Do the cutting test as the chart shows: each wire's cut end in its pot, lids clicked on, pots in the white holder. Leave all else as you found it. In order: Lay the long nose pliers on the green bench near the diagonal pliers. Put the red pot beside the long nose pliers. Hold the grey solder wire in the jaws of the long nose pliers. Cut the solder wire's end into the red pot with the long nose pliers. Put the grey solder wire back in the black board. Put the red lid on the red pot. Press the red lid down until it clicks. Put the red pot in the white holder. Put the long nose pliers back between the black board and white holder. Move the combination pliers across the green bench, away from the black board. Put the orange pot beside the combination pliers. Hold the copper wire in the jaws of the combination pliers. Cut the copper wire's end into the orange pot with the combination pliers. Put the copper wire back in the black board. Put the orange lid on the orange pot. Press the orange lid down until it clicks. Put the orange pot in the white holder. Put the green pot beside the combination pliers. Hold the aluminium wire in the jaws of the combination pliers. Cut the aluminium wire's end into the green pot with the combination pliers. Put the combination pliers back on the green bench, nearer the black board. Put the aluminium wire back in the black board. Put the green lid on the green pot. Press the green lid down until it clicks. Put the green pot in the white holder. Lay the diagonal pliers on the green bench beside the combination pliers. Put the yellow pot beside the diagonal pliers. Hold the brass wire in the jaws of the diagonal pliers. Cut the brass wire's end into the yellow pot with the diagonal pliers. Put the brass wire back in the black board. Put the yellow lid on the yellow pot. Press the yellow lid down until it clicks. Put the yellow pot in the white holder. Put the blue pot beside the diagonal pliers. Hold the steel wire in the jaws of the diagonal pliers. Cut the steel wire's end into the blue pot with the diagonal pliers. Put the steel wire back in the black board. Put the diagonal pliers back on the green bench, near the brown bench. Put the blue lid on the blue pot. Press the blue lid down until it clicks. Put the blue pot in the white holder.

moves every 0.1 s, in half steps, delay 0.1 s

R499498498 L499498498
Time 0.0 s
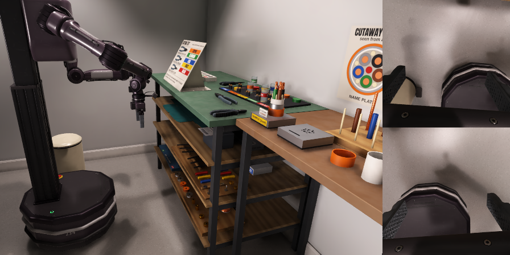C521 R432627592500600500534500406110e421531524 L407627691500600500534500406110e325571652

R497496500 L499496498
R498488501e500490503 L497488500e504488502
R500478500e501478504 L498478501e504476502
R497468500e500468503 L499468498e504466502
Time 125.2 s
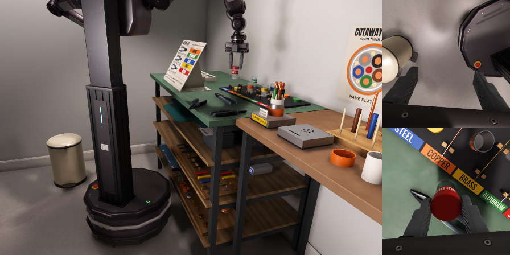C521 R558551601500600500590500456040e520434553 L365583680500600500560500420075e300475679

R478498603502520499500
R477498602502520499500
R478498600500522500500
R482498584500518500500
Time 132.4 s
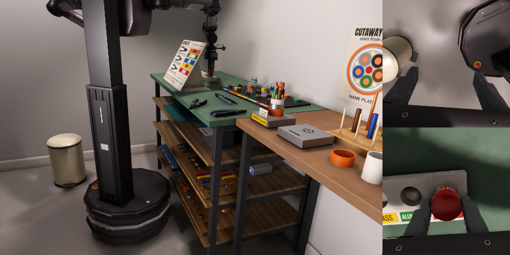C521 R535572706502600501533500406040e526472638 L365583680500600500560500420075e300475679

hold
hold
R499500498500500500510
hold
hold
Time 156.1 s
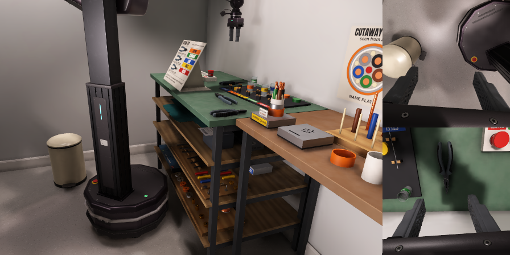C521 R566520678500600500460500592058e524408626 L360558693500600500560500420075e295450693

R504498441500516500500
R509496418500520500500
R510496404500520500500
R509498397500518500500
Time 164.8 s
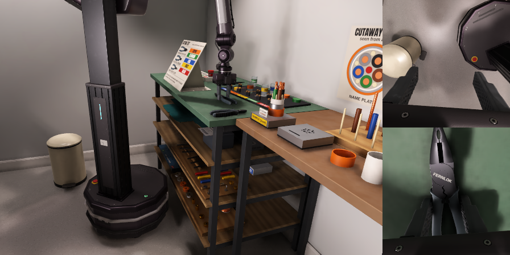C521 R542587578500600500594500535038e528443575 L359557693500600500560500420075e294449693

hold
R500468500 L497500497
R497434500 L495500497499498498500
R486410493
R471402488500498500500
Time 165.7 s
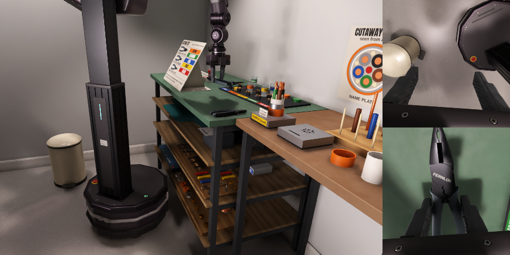C521 R531564574500600499588500548038e516422561 L358557693500600500561499421075e294449692

R421494470501464502500
R421492470501466502500
R422492467500466500500
R424494470500464500500
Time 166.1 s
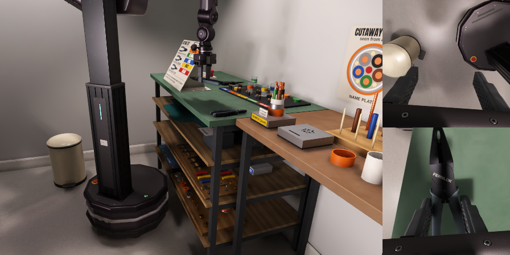C521 R514563568500600500571500570038e515418562 L359557693500600500561500421075e294449692

R436494478500464500500e514504517
R452494481500468500500e520508523
R474496488500480500500
R492498497
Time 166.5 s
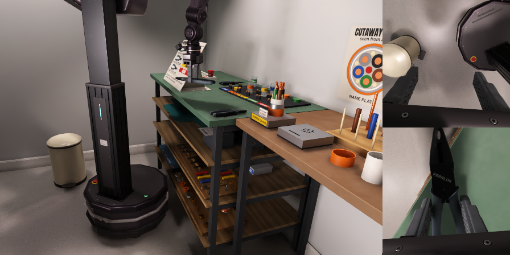C521 R502562563500600500552500586038e518418565 L359557693500600500561499421075e294449692

hold
hold
hold
R497496500
R497514500e515520511
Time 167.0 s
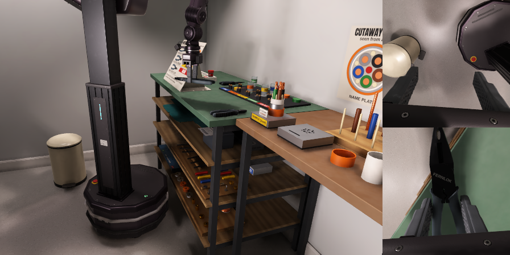C521 R502562563500600500551500586038e518419566 L359557693500600500561500421075e294449692

R499544498e538560528 L499500498
R499562498e545582537
R500566500e538584538
R499560498e525574529
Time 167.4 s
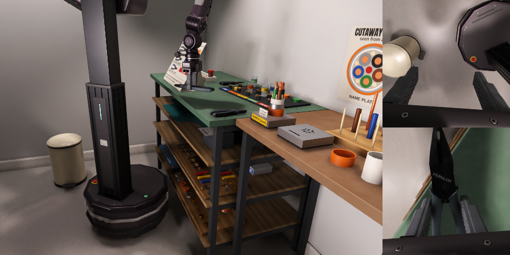C521 R502573563500600500551500586038e525429571 L359557693500600500561499421075e294449692

R496550498e513560518
R497540500
R496536498
R499526498
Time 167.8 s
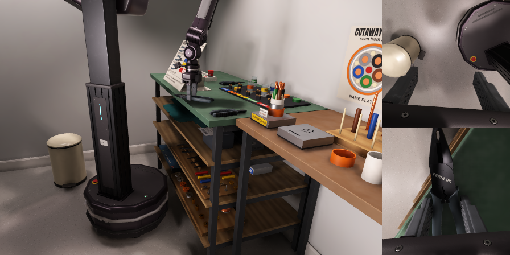C521 R502584563500600500551500586038e529444576 L359557693500600500561500421075e294449692

R499510498
R499500498
hold
hold
R499500498500500500520
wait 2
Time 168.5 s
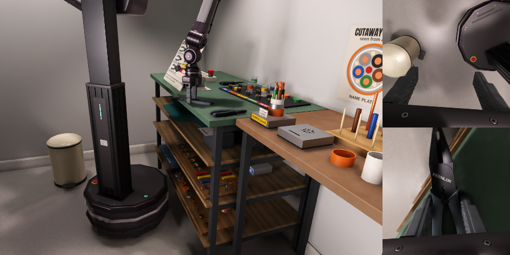C521 R502587563500600500551500586038e529448577 L359557693500600500561499421075e294449692

hold
hold
hold
hold
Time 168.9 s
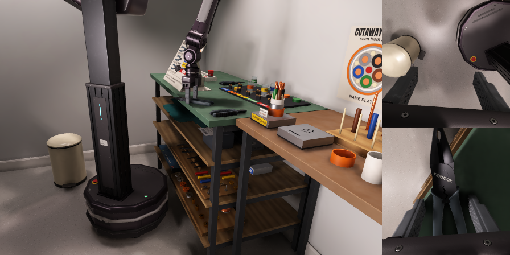C521 R502587563500600500551500586058e529448577 L359557693500600500561499421075e294449692

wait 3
R499484498
R499454498
R499430498
R497418500
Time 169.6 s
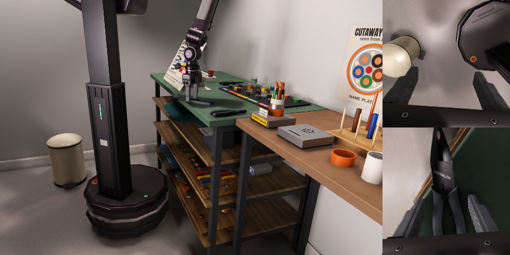C521 R502582563500600500551500586058e529443576 L359557693500600500561500421075e294449692

R496434498
R497470497
hold
R500502500
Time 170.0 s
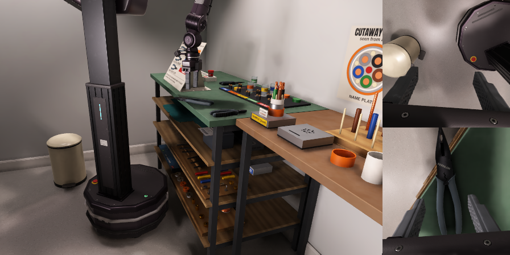C521 R502569563500600500551500586058e526429573 L358558693500600500561499421075e294449692

hold
R512498505500504500494 L500500500
R537496516500512500500 L503500500501502502500
R560494527500518500500 L503500500
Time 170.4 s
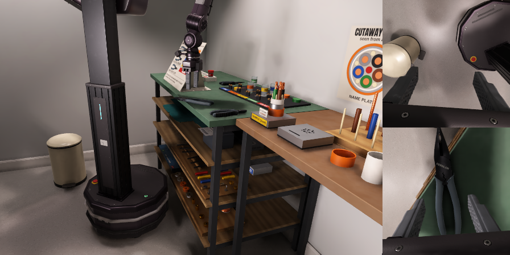C521 R503570564500600500552500586058e526428573 L359557693500600500561500421075e294449692

R577494537500520500500
R586494539500520500500
R591492541500520500500
R588492541500520500500
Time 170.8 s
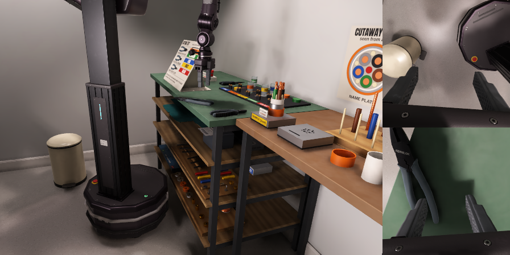C521 R519568572500600500564500577052e524423572 L359558693500600500560500420075e295450693

R586492542500520500500
R588492541500520500500
R588494541500520500500
R586494542500520500500
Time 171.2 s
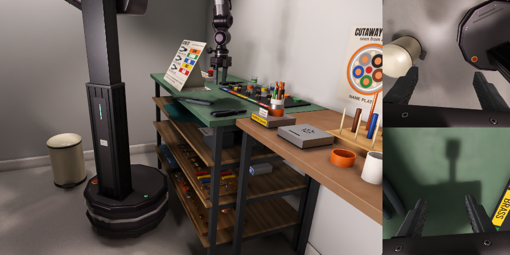C521 R539567581499600500575500566052e524424571 L359558693500600500560500420075e295450693

R586492542500520497500
R586492542500520497500
R588492541500520500500
R585492540500520500500
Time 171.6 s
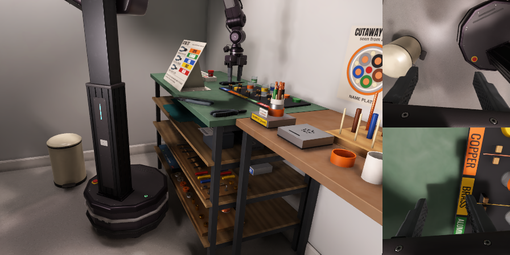C521 R559566591500600500584500554052e526430573 L360558693500600500560500420075e295450693

R585492540500520500500
R575492535500518500500
R562494529499518498500
R540496519499516498500
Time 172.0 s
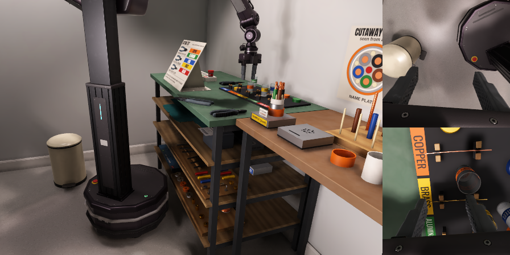C521 R578564600499600500592501540052e529440578 L360557693500600500560500420075e295450693

R515496508
hold
hold
hold
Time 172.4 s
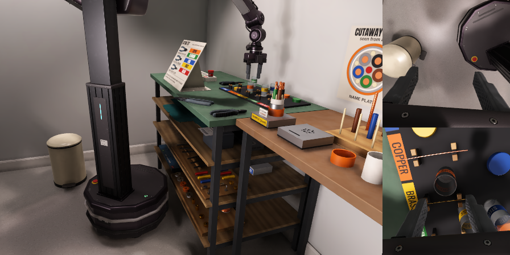C521 R583564602499600500594501534052e530444581 L360558693500600500560500420075e295450693

R494522511502500499500
R490546525
R490552522
R495546512
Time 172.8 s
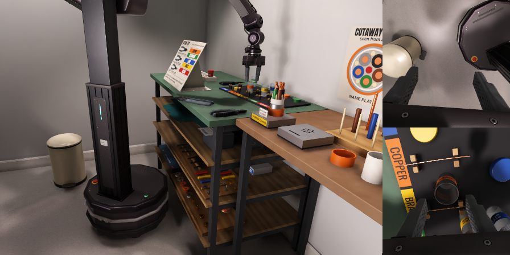C521 R582569605500600500594500534052e531448583 L359558693500600500560500420075e295450693

R495542504
R496536498
R497520497
hold
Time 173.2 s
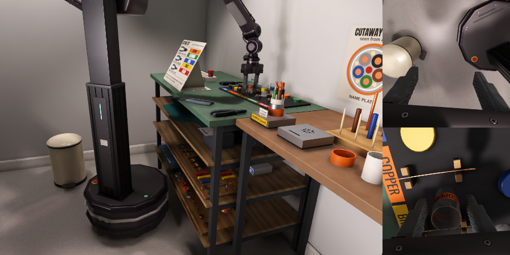C521 R582579607500600500594500534052e531456587 L360557693500600500560500420075e295450693

R497498500
hold
R497498500500500500497
R497498500500500500497
hold
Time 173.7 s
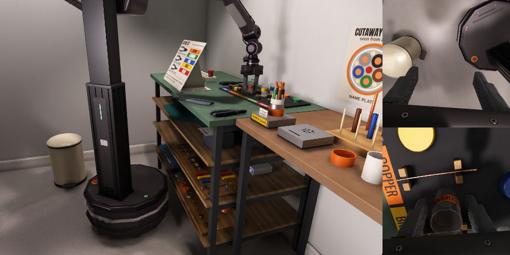C521 R582580607500600500594500534052e531457587 L360558693500600500560500420075e295450693

R496498498500500500497
R496498498500500500497
R499496498500500497497
R499496498500500497497
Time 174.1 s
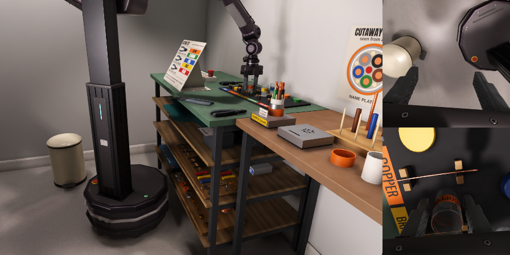C521 R582580607500600500594500534044e531457587 L360558693500600500560500420075e295450693

R497498500500500500497
R499498498500500500497
R499498498500500500497
R496498498500500500497
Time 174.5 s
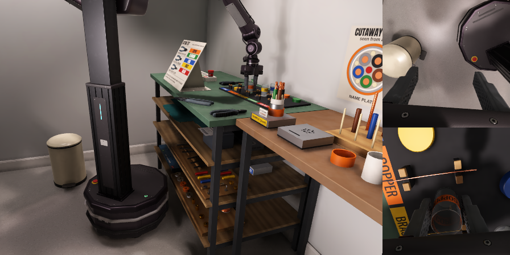C521 R582580607501600500594499534038e531456587 L360558693500600500560500420075e295450693

R497498500500500500497
R499498498500500500497
R497498500500500500497
R496498498500500500497
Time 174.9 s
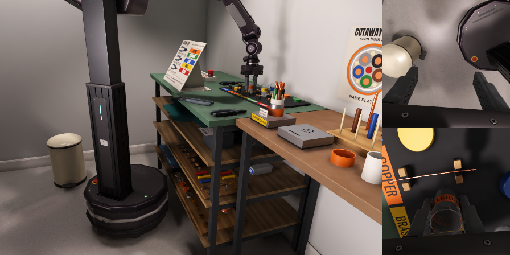C521 R582580607500600500594500534034e531457587 L360558693500600500560500420075e295450693

R497498500500500500497
R497498500500500500497
R497498500502500499497
R497498500502500499497
R497498497500500500497
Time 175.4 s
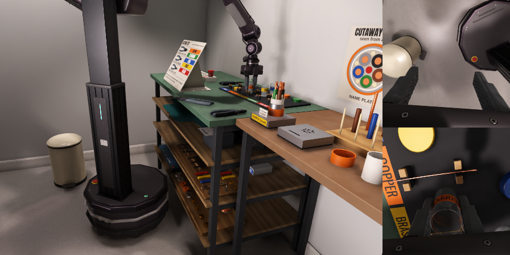C521 R582580607501600501594499534034e531456587 L360558693500600500560500420075e295450693

R499498498500500500497
R497498500500500500497
R497492500500500500497
R497464500500500500497
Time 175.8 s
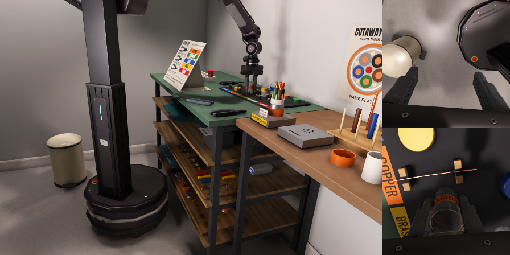C521 R582580607500600500594500534034e531456587 L360558693500600500560500420075e295450693

R495434497500500500497
R475420490500500500497
R450422485500500500497
R425446477500500500497
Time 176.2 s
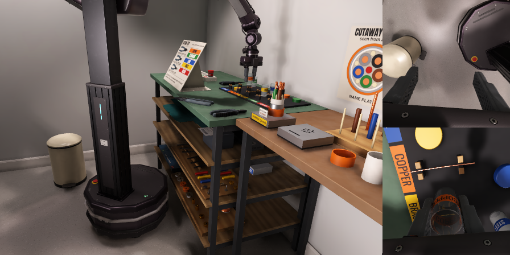C521 R578566606500600500594500534034e531446581 L360558693500600500560500420075e295450693

R406474470500500500497e476436460
R397492470500500500497e476450466
R399498471e480454480
R398500467501500502497e481458484
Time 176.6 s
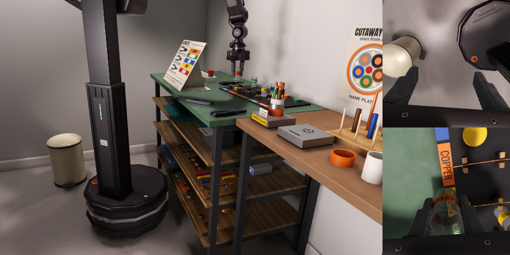C521 R558561600501600500594499534034e526430572 L359558693500600500560500420075e295449693

R399498468501500502497
R399500471500500500497
R397500470500498500497
R399498468501500502497
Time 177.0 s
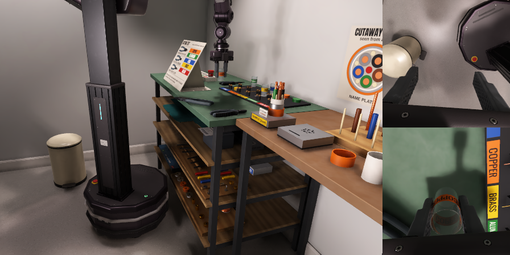C521 R536561593501600500594499534034e522422569 L359558693500600500560500420075e295450693

R398498467501500502497
R399500468500500500497
R403500470500500500497
R418498475500500500497
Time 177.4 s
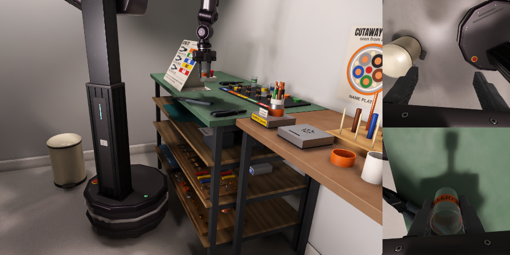C521 R514561586501600500594499533034e520418569 L359558693500600500560500420075e295450693

R435498480500500500497
R463500487501500502497
R488500495501500502497
R499500498500500500497
